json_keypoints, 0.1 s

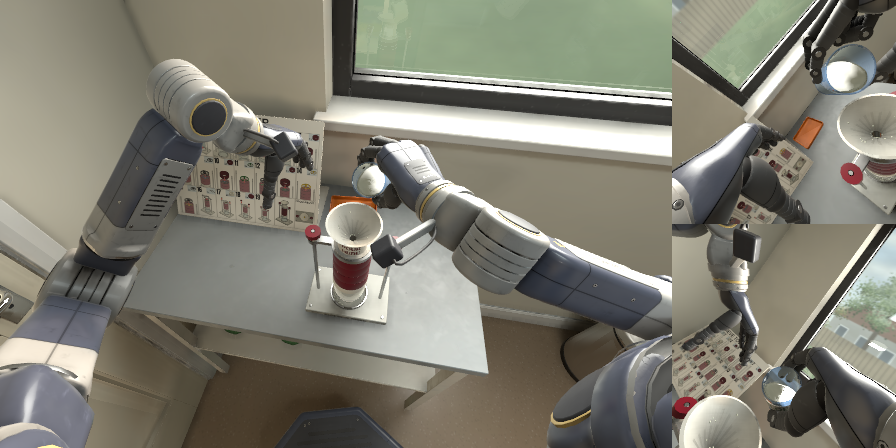R 461 -99 343, 59 22 -78, 75 21 63, 47, tips 15 16 124, 23 77 125, 6 79 126, -11 43 56, -22 42 51. L 512 44 303, 1 0 -100, -80 60 0, 96, tips 15 13 123, 21 -106 124, 4 -106 125, -13 -107 121, -28 -101 104. Base. Head -5 52. Camera 109 -7 683, 62 -5 -79, -9 -100 0
{"right": {"points": [390.6, -126.0, 436.3, 436.5, -106.2, 322.2, 486.4, -92.0, 364.3], "thumb": [14.9, 16.0, 124.4], "index": [23.3, 76.6, 125.2], "middle": [6.1, 79.0, 125.5], "ring": [-10.5, 42.8, 55.9], "little": [-22.3, 42.4, 50.8]}, "left": {"points": [511.6, 43.5, 422.7, 465.8, 78.5, 302.5, 558.6, 8.9, 302.9], "thumb": [15.0, 12.7, 122.8], "index": [21.3, -106.0, 124.1], "middle": [3.7, -106.0, 125.3], "ring": [-12.7, -107.2, 121.4], "little": [-27.7, -101.3, 103.9]}, "base": [0.0, 0.0, 0.000], "head": [-0.089, 0.900]}

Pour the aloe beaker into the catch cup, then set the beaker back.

{"right": {"points": [381.0, -118.7, 429.3, 442.0, -104.8, 323.7, 477.8, -91.4, 359.0], "thumb": [16.2, 41.9, 118.5], "index": [22.2, 64.6, 123.3], "middle": [5.5, 66.2, 122.5], "ring": [-10.8, 43.0, 55.8], "little": [-21.9, 42.4, 50.7]}, "left": {"points": [511.7, 43.3, 422.8, 465.9, 78.3, 302.7, 558.7, 8.7, 303.0], "thumb": [15.3, 12.8, 122.6], "index": [21.3, -106.2, 124.4], "middle": [3.8, -106.2, 125.3], "ring": [-12.7, -107.2, 121.5], "little": [-28.2, -104.1, 102.5]}}
